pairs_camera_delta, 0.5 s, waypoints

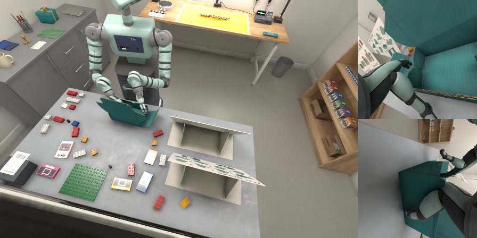R -427 -52 1121, -15 96 23, 99 14 3, 36, tips 14 15 104, 17 66 104, 4 60 104. L -260 -81 1117, -6 58 81, -47 -73 49, 81, tips 13 32 88, 18 -110 90, 4 -111 91. Base. Camera 1741, 7 -57 -82

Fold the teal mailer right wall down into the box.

R: position x=-1 y=+9 z=+8 rotation rx=-1.2 ry=-0.8 rz=+1.1 grip=-15 thumb thumb_x=-1 thumb_y=+12 thumb_z=-1 index index_x=+0 index_y=-12 index_z=-1 middle middle_x=+0 middle_y=-1 middle_z=+0 | L: position x=+0 y=+1 z=+0 rotation rx=+0.1 ry=-0.1 rz=+0.0 thumb thumb_x=-1 thumb_y=+0 thumb_z=+0 index index_x=+0 index_y=+0 index_z=+0 middle middle_x=+0 middle_y=+0 middle_z=+0 | base forward=+0 left=+0 turn_left=+0.0
